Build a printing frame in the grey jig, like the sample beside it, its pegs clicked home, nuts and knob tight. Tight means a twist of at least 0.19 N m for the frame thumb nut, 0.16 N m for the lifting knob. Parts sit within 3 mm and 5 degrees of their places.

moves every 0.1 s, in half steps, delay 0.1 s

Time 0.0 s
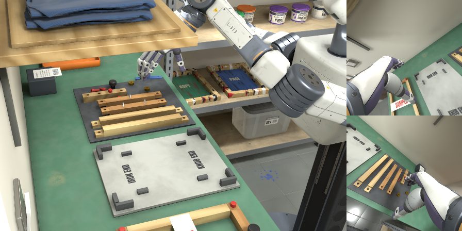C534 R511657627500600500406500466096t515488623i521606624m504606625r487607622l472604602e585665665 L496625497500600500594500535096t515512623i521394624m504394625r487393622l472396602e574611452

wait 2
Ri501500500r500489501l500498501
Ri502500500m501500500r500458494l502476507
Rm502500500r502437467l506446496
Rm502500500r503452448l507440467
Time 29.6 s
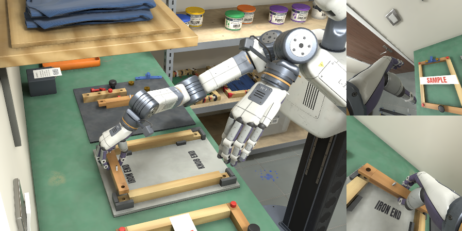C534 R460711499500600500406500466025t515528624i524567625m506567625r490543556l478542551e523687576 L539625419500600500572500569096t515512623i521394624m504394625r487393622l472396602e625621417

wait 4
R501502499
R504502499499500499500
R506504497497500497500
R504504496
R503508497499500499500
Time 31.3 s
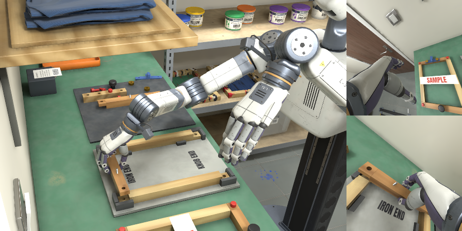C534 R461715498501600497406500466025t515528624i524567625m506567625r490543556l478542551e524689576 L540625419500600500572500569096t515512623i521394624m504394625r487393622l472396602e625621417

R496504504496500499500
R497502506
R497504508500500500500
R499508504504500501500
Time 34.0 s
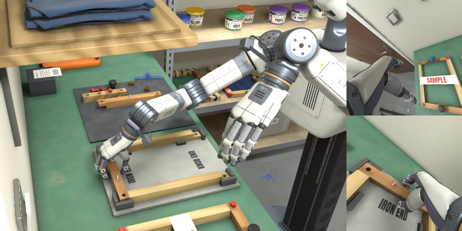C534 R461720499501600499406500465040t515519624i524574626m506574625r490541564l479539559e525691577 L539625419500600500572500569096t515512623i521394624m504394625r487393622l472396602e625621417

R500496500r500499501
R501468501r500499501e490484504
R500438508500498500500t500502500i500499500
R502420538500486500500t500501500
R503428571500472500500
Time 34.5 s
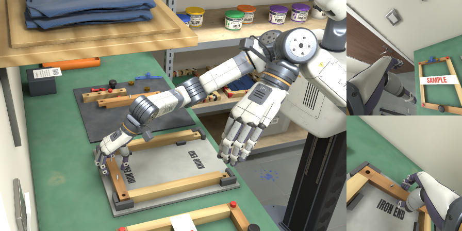C534 R461714499501600499406500465039t515520624i524574626m506574625r490540566l478539559e524688578 L539625419500600500572500569096t515512623i521394624m504394625r487393622l472396602e625621417

R502454606500460500500
R503482624500452497500
R505498632500448497500
R503500630500448500500
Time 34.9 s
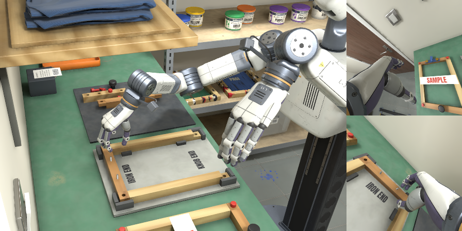C534 R461704518501600499418500443038t515520624i524573625m506574625r490540566l478539559e522687597 L539625419500600500572500569096t515512623i521394624m504394625r487393622l472396602e625621417

R503502630500448500500
R503500630500448500500
R505500629500450500500
R505500632500450500500
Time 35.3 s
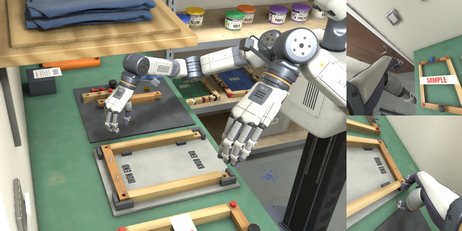C534 R462704544501600500444500417038t515520624i524573625m506574625r490540566l478539559e527684620 L540625419500600500572500569096t515512623i521394624m504394625r487393622l472396602e625621416

R505502632500448500500
R503500630500448500500
R503500627501448499500
R503500627501448499500
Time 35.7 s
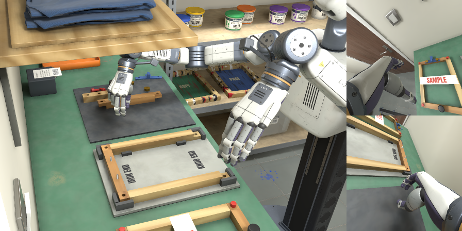C534 R462704571500600500477500403038t515520624i524573625m506574625r490540566l478539559e532679635 L539625419500600500572500569096t515512623i521394624m504394625r487393622l472396602e625621416

R505500626500448500500
R505502626500450500500
R505504617500452500500
R503510605503458500500
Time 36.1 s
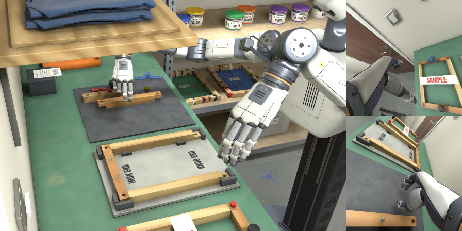C534 R463704597500600500513500401038t515520624i524573625m506574625r490540566l478539559e532673639 L539625419500600500572500569096t515512623i521394624m504394625r487393622l472396602e625621416

R502522569503472500500
R500532534503486500500
R500526511503494500500
R500514503
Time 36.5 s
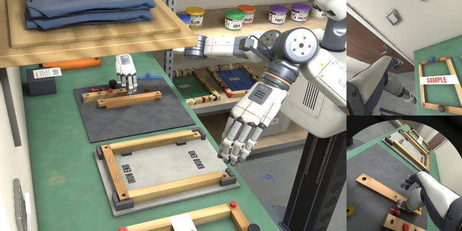C534 R463707613500600499533500406038t515520624i524573625m506574625r490540566l478539559e531671639 L539625419500600500572500569096t515512623i521394624m504394625r487393622l472396602e625621416

hold
hold
hold
R500516500500498497500
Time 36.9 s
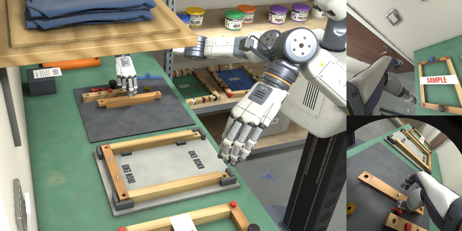C534 R464709613500600500534500406038t515520624i524573625m506574625r490540566l478539559e531671638 L539625419500600500572500569096t515512623i521394624m504394625r487393622l472396602e625621417

R501532501
R501540501
R500540500i500499500
R500538500t500506499i499497499m500498499r500500499
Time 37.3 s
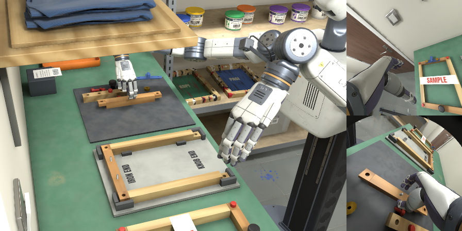C534 R464714613501600500535500406038t515520624i524573625m506574625r490540566l478539559e531673637 L539625419500600500572500569096t515512623i521394624m504394625r487393622l472396602e625621417

R500534500t500502500i500498500m500497500r499500500
R500520500t500507499i499496500m500497500r500500499
R500508500t500499500i500500501r500500501
hold
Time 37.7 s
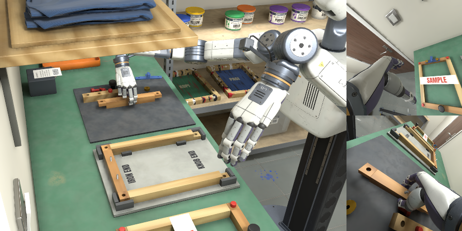C534 R464721613501600500535500406032t515524624i524570625m506571625r490540566l478539559e531675636 L539625419500600500572500569096t515512623i521394624m504394625r487393622l472396602e625621417

Ri500495500m500496501
Ri500493499
Rt500499500i500493499m500495500
Ri500501500m500494500
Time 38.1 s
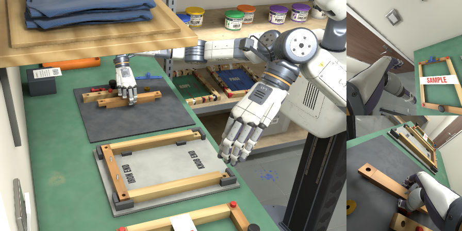C534 R464721613501600500535500406029t515523624i524567626m506568626r490540566l478539559e531675636 L539625419500600500572500569096t515512623i521394624m504394625r487393622l472396602e625621417

R500500500i500502500m500494500
Rt500501500i500499500m500499499
Rt501510499i500494499m500497498r500500498l501500499
Rt501519496i499490498m500494497r500500497l501500497
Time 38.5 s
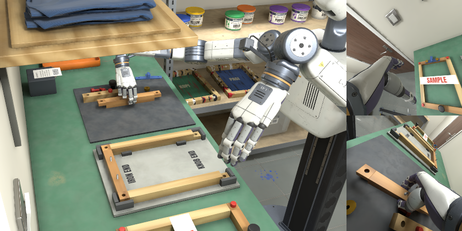C534 R464721613501600500535500406029t515521624i524566625m506564626r490540566l478539559e531675636 L540625419500600500572500569096t515512623i521394624m504394625r487393622l472396602e625621417

Rt502522494i499490497m499491496r500500497
Rm499490496r500500497l501500497
Rt502521495i498489497m499488496r500500497
Rr500500497l501501498
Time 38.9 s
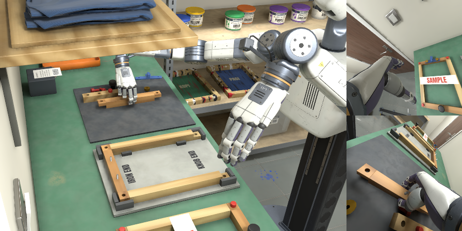C534 R464721613501600500535500406025t515524624i524564625m506564625r490540563l479539556e531675636 L539625419500600500572500569096t515512623i521394624m504394625r487393622l472396602e625621417

Rt501521494r500500497l500500498
hold
R501484499t502522494m500490496r500501497l500500498
R503456497500498500500
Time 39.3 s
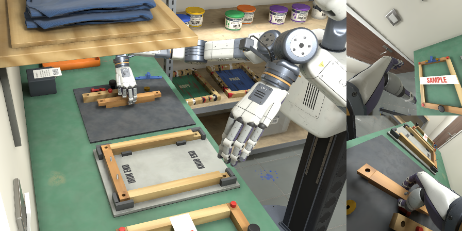C534 R464721613501600500535500406025t515524624i523563625m506563626r490540559l479539553e531675636 L539625419500600500572500569096t515512623i521394624m504394625r487393622l472396602e625621417

R517434480500488500500
R542432452500474500500r500501499l500501499e511480525
R565450426500462500500e517480531
R577476413500456500500e516484527
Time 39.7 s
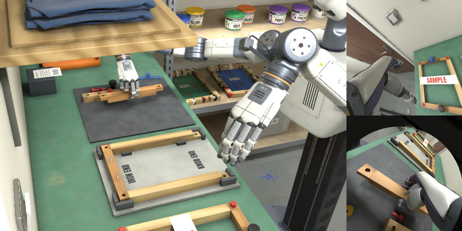C534 R467710609501600500543500410025t515524624i523563625m506563626r490541557l479540552e532672639 L539625419500600500572500569096t515512623i521394624m504394625r487393622l472396602e625621417

R584494406499452499500t501522494r499501499l500501499e509498511
R584502403499450499500e501504499
R583502405499450499500e491504489
R584500403499450499500e487504482
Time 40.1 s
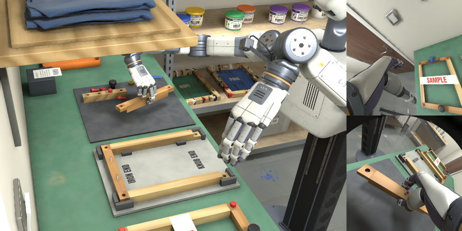C534 R484707591500600501570501428025t515524624i523563625m506563626r490542556l478541551e534670642 L539625419500600500572500569096t515512623i521394624m504394625r487393622l472396602e625621417

R586500402499450499500e479504470
R584500403499450499500e472502461
R584500403499448499500e466496455
R583500405499450499500e463500444
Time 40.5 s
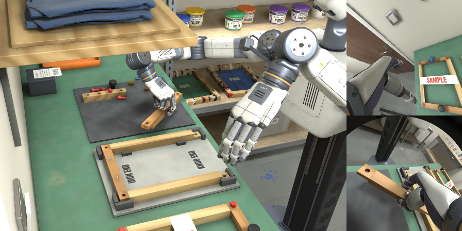C534 R502707571500600501590500457025t515524624i523563625m506563626r490542556l478541551e530671637 L539625419500600500572500569096t515512623i521394624m504394625r487393622l472396602e625621417

R584500403499450499500e460498432
R584500403499450499500e459492422
R583498405499452499500e457484413
R584498403499452499500e460488401
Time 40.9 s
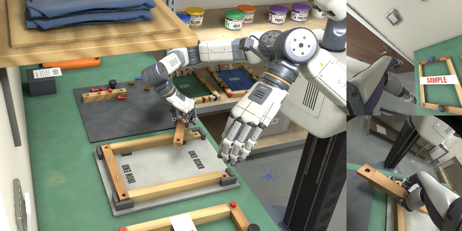C534 R519707552500600501600500491025t515524624i523563625m506563626r490542556l478541551e522670624 L539625419500600500572500569096t515512623i521394624m504394625r487393622l472396602e625621417

R580500408500452500500e464484394
R575500413500454500500e470476391
R558506433500466500500e480478412
R537518460499480499500e493494448
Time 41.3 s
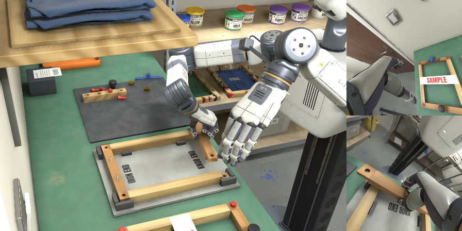C534 R535707534500600501597500525025t515524624i523563625m506563626r490542556l478541551e515666602 L539625419500600500572500569096t515512623i521394624m504394625r487393622l472396602e625621417

R517522483499490499500
R504514496
R501506499
hold
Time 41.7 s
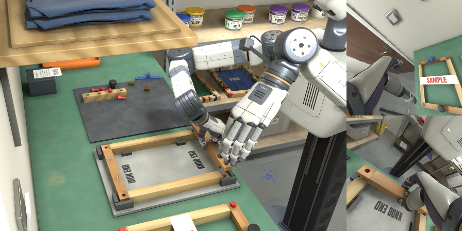C534 R540711528500600501594500535025t515524624i523563625m506563626r490542556l478541551e514666595 L539625419500600500572500569096t515512623i521394624m504394625r487393622l472396602e625621416

hold
hold
hold
hold
R500502503
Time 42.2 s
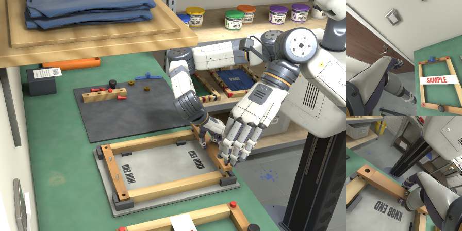C534 R540711528500600501594500535025t515524624i523563625m506563626r490542556l478541551e514666595 L539625419500600500572500569096t515512623i521394624m504394625r487393622l472396602e625621416

R500502503501502501500
R500504506
R499504504
R500506503
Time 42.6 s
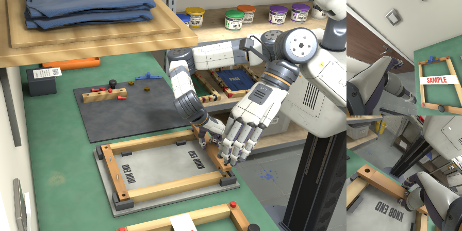C534 R540712529499600501594500534025t515524624i523563625m506563626r490542556l478541551e514666596 L539625419500600500572500569096t515512623i521394624m504394625r487393622l472396602e625621416

R500508500
R500512500
R500514500
R503512500
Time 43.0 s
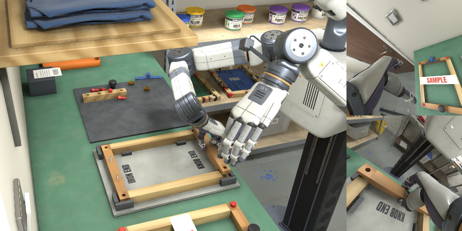C534 R540714529500600501594500534025t515524624i523563625m506564626r490542556l478541551e514667596 L539625419500600500572500569096t515512623i521394624m504394625r487393622l472396602e625621416

R504508501
R506510503503500500500
R506510500506500500500
R503506497
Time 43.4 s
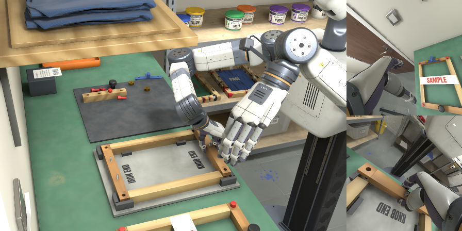C534 R541716529499600503594500534025t515524624i523563626m506564626r490542556l478541551e514668596 L539625419500600500572500569096t515512623i521394624m504394625r487393622l472396602e625621416

R503502497504500501500
R504502496
R504504493500500500500
R504508493496500499500
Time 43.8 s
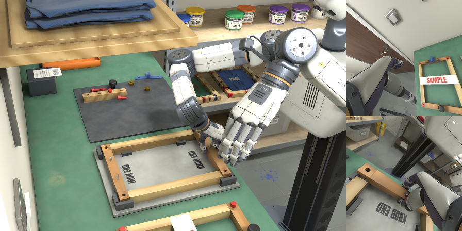C534 R541716529498600505594500534025t515524624i523563625m506563626r490542556l478541551e514668594 L539625419500600500572500569096t515512623i521394624m504394625r487393622l472396602e625621416

R501512499494500497500
R499516501494500497500
R497518503496500499500
R497512503
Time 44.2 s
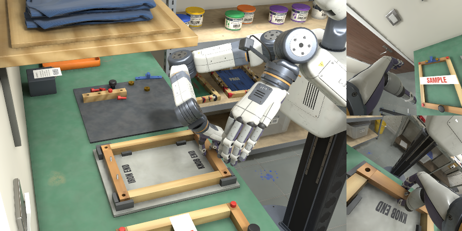C534 R541719528500600502594500534025t515524624i523563625m506563626r490542556l478541551e515670595 L539625419500600500572500569096t515512623i521394624m504394625r487393622l472396602e625621416

hold
hold
R500500500
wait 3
R500502500t501511498i500495499m500495498
Rt501500500i500499500m500499500
Rt500498500i500502500m500502500
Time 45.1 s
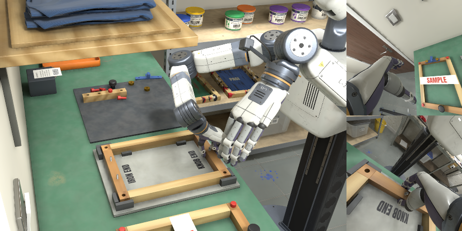C534 R541720528500600501594500534026t515523625i524564626m506564626r490542556l478541551e515671596 L540625419500600500572500569096t515512623i521394624m504394625r487393622l472396602e625621416

Rt500496500i499504500m500504500
Rt500493500i500511500m500511500r500499502l500499501
Rm500510500r501497503l501498505
Rt500500499i500506500m500506500r500499506l500499504
Rt500503500i500501500r500500504l500499503
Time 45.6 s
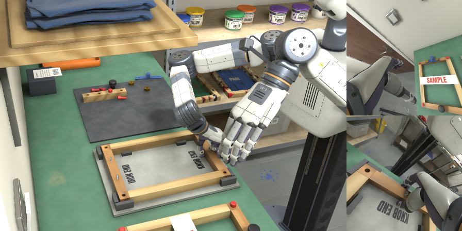C534 R541720529500600501594500534042t515516625i523573626m506574626r490541558l478540552e515671596 L539625419500600500572500569096t515512623i521394624m504394625r487393622l472396602e625621416

Rm500499500r500499503l501499504
Rr500500502l501499504
Rr500500502
Rr500500502
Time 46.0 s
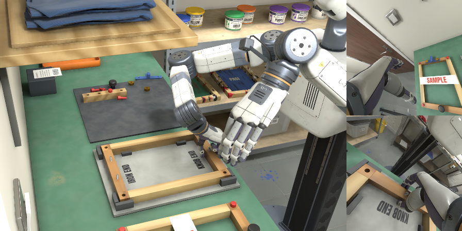C534 R541720529500600501594500534041t515519625i523574626m506574626r490540563l479539558e515671596 L539625419500600500572500569096t515512623i521394624m504394625r487393622l472396602e625621416

Rr500500502l500500501
R500496500
R500474500
R500448500
R500430500e490466499
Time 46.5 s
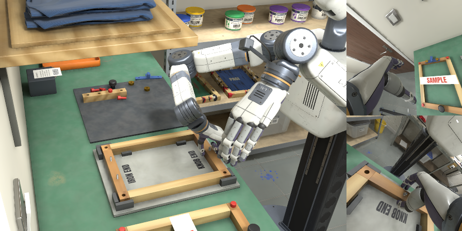C534 R541717528500600501594500534040t515519625i523574626m506574626r490540565l478539559e515670596 L539625419500600500572500569096t515512623i521394624m504394625r487393622l472396602e625621416

R500428500e490464499
R500436500e492466497
R500452500e494476497
R500474500e497488500
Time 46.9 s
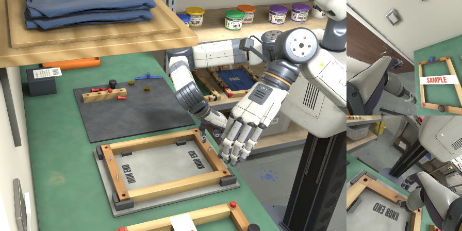C534 R541703529500600501594500534040t515519625i523574626m506574626r490540565l478539560e513663595 L539625419500600500572500569096t515512623i521394624m504394625r487393622l472396602e625621417

hold
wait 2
Ri500502500m500500499
Rt500493501i499509501m499491495
Rt500482501i496520501m499474477
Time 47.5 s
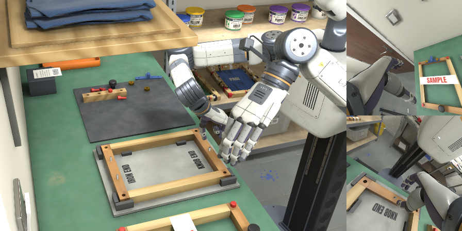C534 R541701529500600501594500534041t515519625i523575626m506574625r490540565l478539560e513662595 L539625419500600500572500569096t515512623i521394624m504394625r487393622l472396602e625621417

Rt500474499i495526498m499473462
Rt500477497i496520497m498483461
Rm501494474
Ri496504499m501499489
